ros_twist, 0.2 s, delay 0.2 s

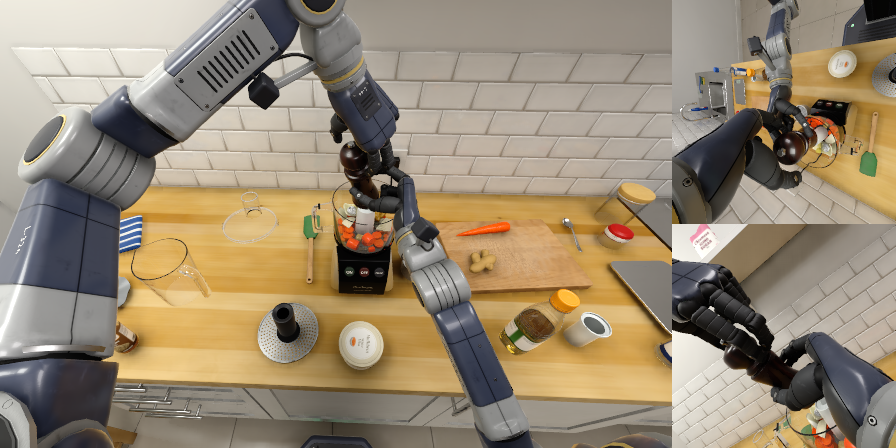R 541 -35 333, 59 81 -7, 78 -53 34, 36, tips 14 21 124, 23 71 125, 6 72 126, -10 43 56, -22 42 51. L 525 -16 406, 58 8 -81, 49 76 42, 63, tips 15 -8 125, 24 -86 126, 6 -86 126, -10 -40 66, -21 -39 60. Base. Head 2 46. Camera 115 3 656, 69 2 -72, 4 -100 0

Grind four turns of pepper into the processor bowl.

right_twist: {linear: {x: 0.000, y: 0.000, z: 0.000}, angular: {x: 0.00, y: 0.00, z: 0.00}}
right_gripper: {position: 0.021}
right_thumb: {thumb_x: 0.000, thumb_y: 0.000, thumb_z: 0.000}
right_index: {index_x: 0.000, index_y: 0.000, index_z: 0.000}
right_middle: {middle_x: 0.000, middle_y: 0.000, middle_z: 0.000}
right_ring: {ring_x: 0.000, ring_y: 0.000, ring_z: 0.000}
right_little: {little_x: 0.000, little_y: 0.000, little_z: 0.000}
left_twist: {linear: {x: 0.006, y: 0.001, z: -0.002}, angular: {x: -0.50, y: 0.52, z: 1.99}}
left_gripper: {position: 0.063}
left_thumb: {thumb_x: 0.000, thumb_y: 0.000, thumb_z: 0.000}
left_index: {index_x: 0.000, index_y: 0.000, index_z: 0.000}
left_middle: {middle_x: 0.000, middle_y: 0.000, middle_z: 0.000}
left_ring: {ring_x: 0.000, ring_y: 0.000, ring_z: 0.000}
left_little: {little_x: 0.000, little_y: 0.000, little_z: 0.000}
cmd_vel: {linear: {x: 0.000, y: 0.000}, angular: {z: 0.00}}
head: {pan: 0.00, tilt: 0.00}
